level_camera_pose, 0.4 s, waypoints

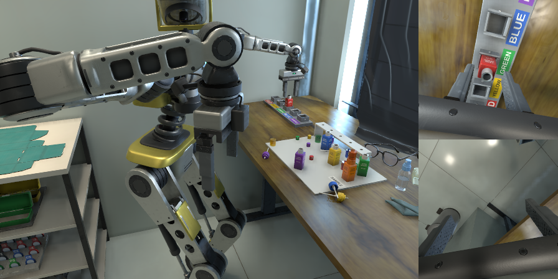R 12 282 471, 0 100 0, 38 0 92, 110. L 379 469 1440, 0 100 0, -97 0 -24, 44. Base. Camera 569, -2 44 90, 100 3 0
R503570368500600500538500592110 L595617610500600500403500476044 B500500500

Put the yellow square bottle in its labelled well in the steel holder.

L596611587500600500404500471044
